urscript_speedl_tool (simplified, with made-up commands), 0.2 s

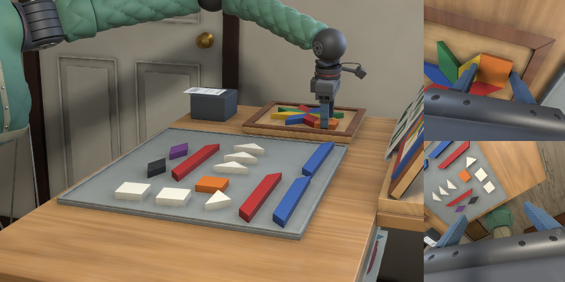R -165 60 1197, 0 100 0, -63 0 -77, 110. L 316 463 1723, 5 99 14, -34 15 -93, 64. Camera 508, 0 29 96, 100 0 0

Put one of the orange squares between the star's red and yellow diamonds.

right: speedl(in_tool([0.000, 0.000, 0.000, 0.00, 0.00, 0.00]), a=5)
right: rq_move(0)
left: speedl(in_tool([-0.002, -0.002, -0.012, 0.00, 0.00, 0.00]), a=5)
left: rq_move(90)
